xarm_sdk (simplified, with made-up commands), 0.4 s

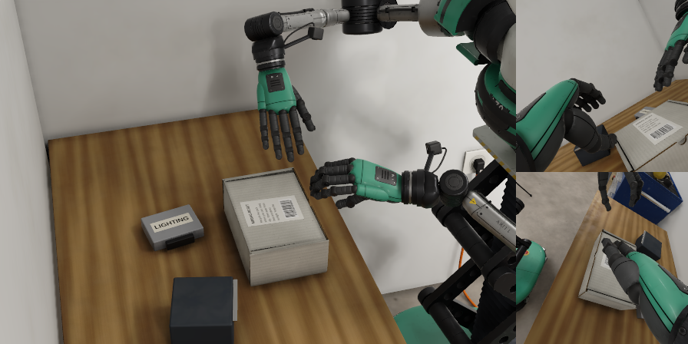R 459 -221 173, -16 -2 -99, 24 97 -6, 29, tips 55 104 74, 27 143 97, 4 153 102, -18 145 98, -40 123 85. L 476 22 199, 60 -44 -67, -65 21 -73, 55, tips 15 -12 124, 21 -81 125, 4 -82 125, -13 -82 121, -27 -84 109. Base. Camera 968 1063 1133, -25 -75 -61, -94 33 -1
right.set_servo_cartesian([459.2, -220.8, 173.0, -176.5, -8.7, 165.7])
right.set_gripper_position(261)
right.move_thumb(55.1, 103.7, 74.1)
right.move_index(26.6, 143.0, 97.1)
right.move_middle(4.4, 153.4, 102.0)
right.move_ring(-17.8, 144.8, 97.7)
right.move_little(-40.0, 122.6, 85.5)
left.set_servo_cartesian([476.2, 21.8, 198.9, -132.4, -9.1, -117.9])
left.set_gripper_position(486)
left.move_thumb(14.8, -11.6, 124.3)
left.move_index(21.5, -81.5, 124.9)
left.move_middle(3.7, -81.6, 125.3)
left.move_ring(-12.7, -82.1, 121.3)
left.move_little(-27.5, -84.4, 109.1)
base.move(0.0, 0.0, 0.0)

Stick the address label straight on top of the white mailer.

right.set_servo_cartesian([459.4, -227.3, 186.9, -175.8, -10.6, 167.2])
right.move_thumb(55.1, 103.8, 74.0)
right.move_index(27.2, 143.7, 96.4)
right.move_middle(4.0, 152.8, 102.6)
right.move_ring(-17.8, 144.6, 97.8)
right.move_little(-40.0, 122.7, 85.3)
left.set_servo_cartesian([476.1, 21.9, 198.8, -132.4, -9.1, -117.9])
left.set_gripper_position(487)
left.move_thumb(14.8, -12.1, 124.3)
left.move_index(21.4, -81.7, 124.9)
left.move_middle(3.7, -81.7, 125.2)
left.move_ring(-12.6, -82.0, 121.3)
left.move_little(-27.3, -84.1, 108.7)
